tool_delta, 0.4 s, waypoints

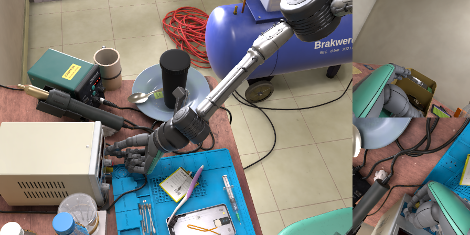R -122 793 486, -98 18 2, 18 98 1, 0, tips 13 35 124, 16 58 125, 7 44 64, -9 41 57, -21 40 52. L 315 646 -22, -94 19 30, 35 41 84, 96, tips 15 12 123, 21 -106 124, 4 -106 125, -13 -107 122, -28 -104 102. Camera 855, 2 80 59, 100 -3 0

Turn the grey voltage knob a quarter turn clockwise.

R497501499495500565500t507527488i505477489m500501499r499503499l500501499 L499500500
